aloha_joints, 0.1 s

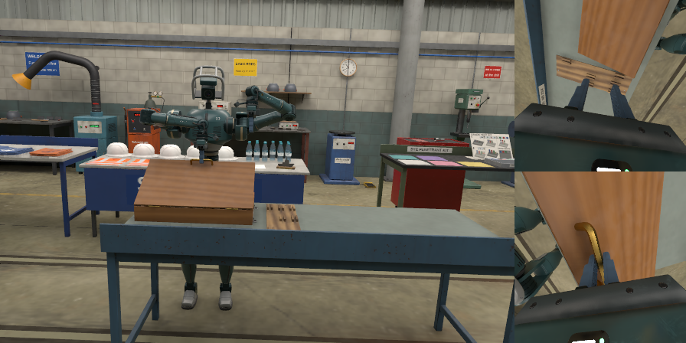R joints 102 16 -96 120 89 -85 16, 336 -3 269, 17 -1 -99, 99 -3 17, 12. L joints 130 63 -94 114 110 -103 -38, 387 273 464, 22 -1 -98, -98 3 -22, 40. Torso joints 486. Base. Camera 2490 272 663, -98 2 -20, 1 100 3
[2.261, 1.096, -1.632, 1.994, 1.922, -1.798, -0.671, 0.36, 1.779, 0.285, -1.670, 2.098, 1.560, -1.481, 0.271, 0.11, 0.486, 0.000, 0.000, 0.000]

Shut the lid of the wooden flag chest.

[2.264, 1.092, -1.630, 1.998, 1.926, -1.800, -0.663, 0.36, 1.780, 0.288, -1.670, 2.102, 1.567, -1.487, 0.262, 0.08, 0.486, 0.000, 0.000, 0.000]
